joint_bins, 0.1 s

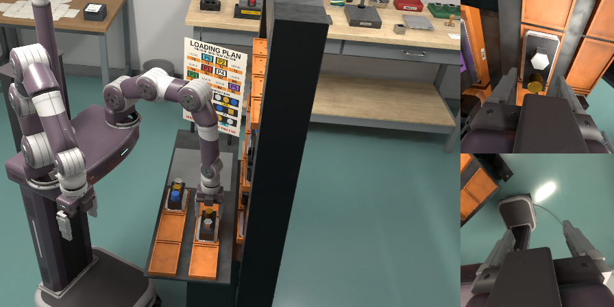R joints 26 -15 32 124 1 39 -26, 274 -291 360, 0 1 -100, -1 -100 -1, 94. L joints 0 59 14 99 0 8 -65, 434 188 87, 0 0 -100, -91 -42 0, 74. Torso joints 731. Base. Camera 1048 -1012 1399, -33 72 -60, 88 46 7

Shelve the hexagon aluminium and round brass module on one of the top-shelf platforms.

128 128 128 128 128 128 128 255 128 134 129 123 128 126 128 202 128 128 128 128
